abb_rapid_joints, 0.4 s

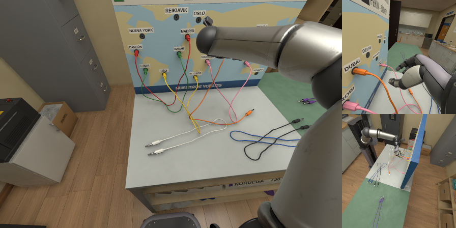R joints 146 23 29 83 80 83 -28, 613 -297 250, 65 -30 -70, -22 -95 20, 16, tips 12 19 105, 13 59 106, 6 37 62, -8 34 55. Torso joints 668. Base. Head -6 49. Camera 128 -9 489, 66 -7 -75, -10 -99 0
MoveAbsJ [145.6,22.9,29.0,83.2,79.9,82.6,-27.9], vmax, fine, tool0;
g_MoveTo 15.8;
Set_thumb [12.0,19.5,104.6];
Set_index [12.7,59.0,105.6];
Set_middle [5.6,36.9,61.9];
Set_ring [-8.3,33.6,55.4];
Set_torso [668.5];
Set_base [0.0,0.0,0.0];
Set_head [-5.7,48.7];

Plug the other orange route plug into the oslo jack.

MoveAbsJ [143.2,26.2,24.4,92.0,87.0,95.3,-2.1], vmax, fine, tool0;
Set_thumb [12.2,19.4,104.6];
Set_index [12.6,59.0,105.6];
Set_middle [5.6,36.9,62.0];
Set_ring [-8.3,33.6,55.5];
